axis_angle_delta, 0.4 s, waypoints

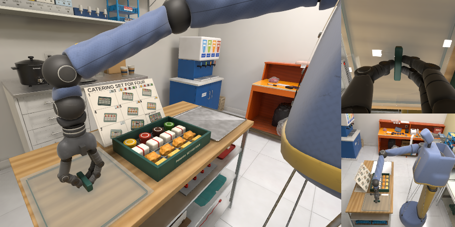R 657 278 36, 0 0 -100, 4 -100 0, 12, tips 0 -18 176, 15 16 178, -15 17 177. Base. Camera 132 407 471, 65 -66 -37, -71 -71 3

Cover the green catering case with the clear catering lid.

position: 0.0 0.0 2.5; gripper: 0.0; thumb: 0.0 2.6 -1.3; index: 0.0 -2.1 -0.9; middle: 0.0 -1.9 -0.9
base: 0.0 0.0 0.1
